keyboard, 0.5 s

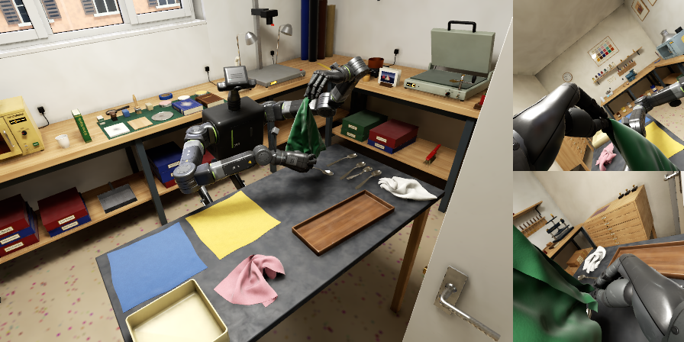R 180 654 1097, 64 37 67, 72 0 -69, 0, tips 13 43 125, 21 50 125, 5 50 125, -12 48 122, -28 49 109. L 172 405 1140, -64 71 -31, 63 71 32, 0, tips 18 -39 125, 23 -52 126, 6 -47 126, -13 -47 122, -27 -49 109. Base. Camera 823, -4 54 84, 100 8 0

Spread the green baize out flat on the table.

R> thumb -1 0 1
